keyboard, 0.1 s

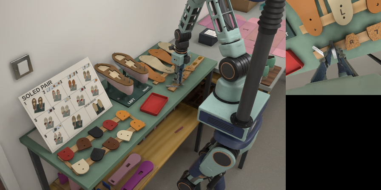R 201 973 1358, -1 100 0, 65 0 76, 19. Base. Camera 1006, 0 62 78, 100 0 0

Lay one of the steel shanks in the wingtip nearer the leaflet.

> x10
